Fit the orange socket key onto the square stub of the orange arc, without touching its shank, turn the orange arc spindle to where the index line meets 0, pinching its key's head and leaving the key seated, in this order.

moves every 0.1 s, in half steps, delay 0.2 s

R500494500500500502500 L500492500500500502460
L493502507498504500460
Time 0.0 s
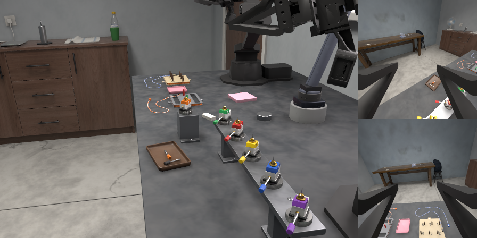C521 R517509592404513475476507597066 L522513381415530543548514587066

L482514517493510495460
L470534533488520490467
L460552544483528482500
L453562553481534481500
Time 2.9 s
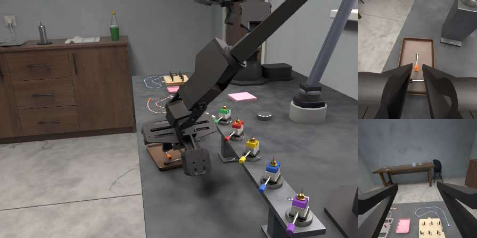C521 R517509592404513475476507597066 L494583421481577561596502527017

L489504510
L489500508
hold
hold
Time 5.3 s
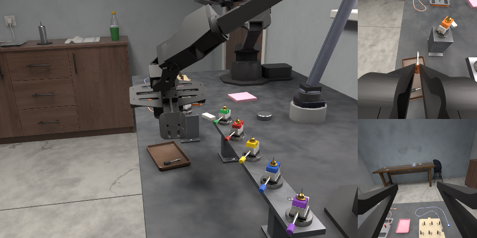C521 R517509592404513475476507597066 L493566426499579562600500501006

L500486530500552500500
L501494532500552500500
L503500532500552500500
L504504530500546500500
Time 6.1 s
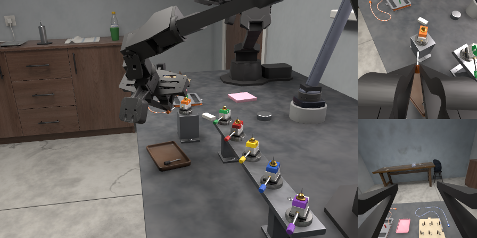C521 R517509592404513475476507597066 L494564434532579552587497450006

hold
hold
hold
L500486512
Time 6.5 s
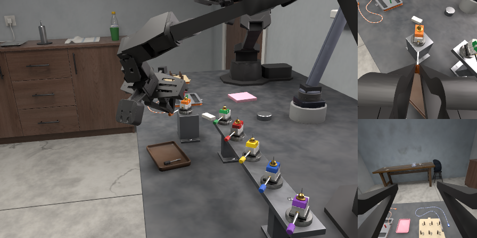C521 R517509592404513475476507597066 L495566435537579549582497443006

L503484520
L506480527
L506480529503500504500
L503480524
hold
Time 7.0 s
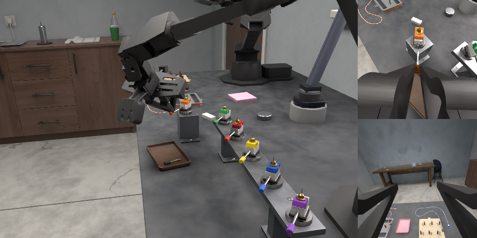C521 R517509592404513475476507597066 L496566437538579549581497442006

hold
hold
L497482507
L499482504503500506500
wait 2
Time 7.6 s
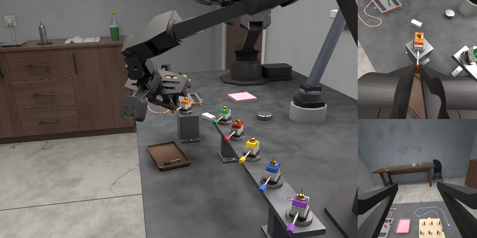C521 R517509592404513475476507597066 L497566439538579548581497442006

hold
L500480500
L500480498503502504500
hold
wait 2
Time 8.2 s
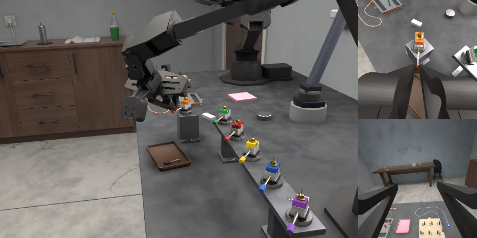C521 R517509592404513475476507597066 L497566439538579548581497442007

L501478504
L501478508503500506500
L502478512
L504478514
L504476516
L507476517
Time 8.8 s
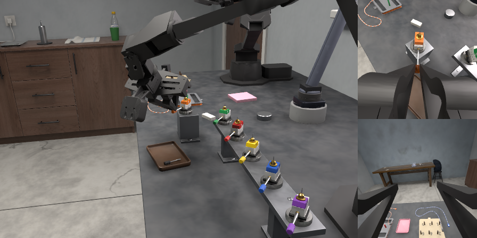C521 R517509592404513475476507597066 L497566439538579548581497442007

L507476519
L509476519
L507476517
hold
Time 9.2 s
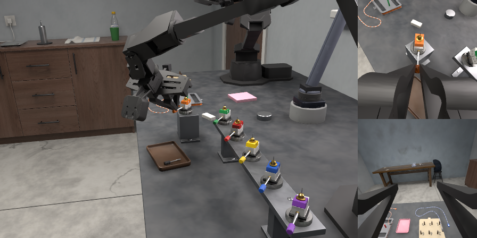C521 R517509592404513475476507597066 L497566440538579548581497442007

L504474512
L501474508
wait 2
L501474506505502503519
hold
L501474506
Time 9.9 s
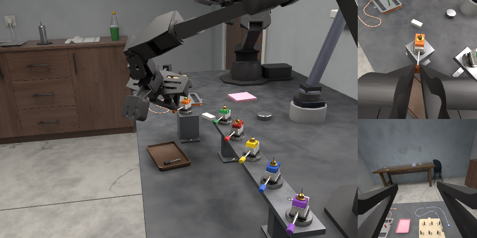C521 R517509592404513475476507597066 L497566440537579548581497442007

hold
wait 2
L497468505509502507500
L496456501516504512500
L494448499526506514500
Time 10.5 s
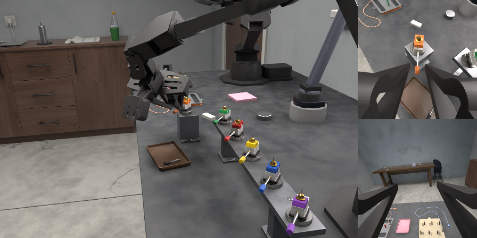C521 R517509592404513475476507597066 L498566440538579548581496442026

L493444495539510517500
L493450495547512517500
L495468493550514513500
L495478493550514511500
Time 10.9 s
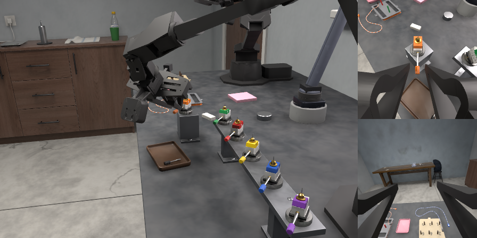C521 R517509592404513475476507597066 L498565440538575554579504439026

L495480493550514511500
L495484495550514511500
L495488495550514511500
L495488495550514511500
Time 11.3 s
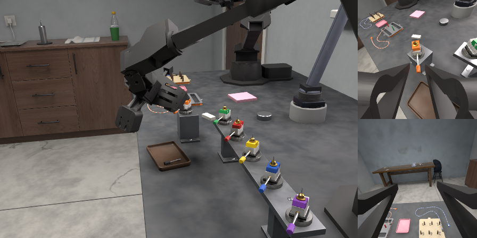C521 R517509592404513475476507597066 L497563439539562568572526435026

L493488493550514511500
L493490493550514511500
L493490493548514511500
L493492495548514513500
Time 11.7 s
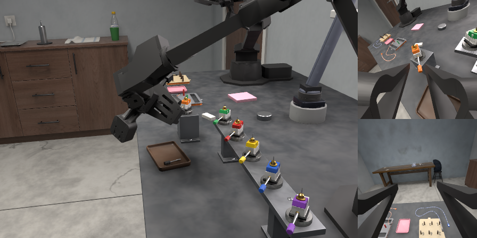C521 R517509592404513475476507597066 L496562438542545579564547439026

L491492495550514513500
L492494497550514513500
L491494495550514513500
L493496497546514513500
